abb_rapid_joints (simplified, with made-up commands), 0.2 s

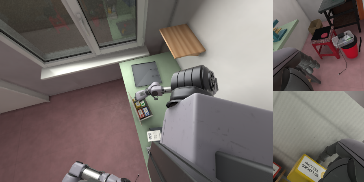R joints -48 28 121 60 -27 -51, 219 -268 104, 20 15 -97, 78 57 26, 17, tips 23 32 125, 24 88 125, 5 40 64, -11 40 66, -27 37 59. L joints 15 5 65 -12 -109 155, 383 390 70, 8 4 -100, 92 -39 6, 96, tips 15 12 123, 26 -105 124, 5 -106 125, -16 -106 122, -40 -102 103. Torso joints 596. Base. Head -74 69. Camera 175 -54 924, 10 -35 -93, -96 -27 0
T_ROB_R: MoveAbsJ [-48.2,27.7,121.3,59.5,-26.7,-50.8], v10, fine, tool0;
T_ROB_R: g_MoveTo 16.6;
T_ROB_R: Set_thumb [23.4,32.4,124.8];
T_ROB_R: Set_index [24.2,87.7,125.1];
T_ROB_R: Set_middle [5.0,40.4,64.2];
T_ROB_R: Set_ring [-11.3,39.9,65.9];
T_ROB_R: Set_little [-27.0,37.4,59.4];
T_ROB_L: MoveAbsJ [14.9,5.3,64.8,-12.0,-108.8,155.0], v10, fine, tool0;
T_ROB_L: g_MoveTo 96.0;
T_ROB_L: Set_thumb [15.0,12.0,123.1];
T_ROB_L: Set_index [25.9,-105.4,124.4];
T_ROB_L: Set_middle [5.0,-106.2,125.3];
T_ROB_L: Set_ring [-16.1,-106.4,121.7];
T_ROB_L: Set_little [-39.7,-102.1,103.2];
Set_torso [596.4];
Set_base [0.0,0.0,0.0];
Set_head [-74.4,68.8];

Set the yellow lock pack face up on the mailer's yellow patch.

T_ROB_R: MoveAbsJ [-46.2,26.7,117.6,65.7,-26.4,-57.7], v150, fine, tool0;
T_ROB_R: g_MoveTo 1.6;
T_ROB_R: Set_thumb [24.2,42.4,121.9];
T_ROB_R: Set_index [23.3,76.9,124.9];
T_ROB_R: Set_ring [-11.5,39.9,65.8];
T_ROB_R: Set_little [-27.3,37.5,58.9];
Set_base [0.2,-0.1,0.0];
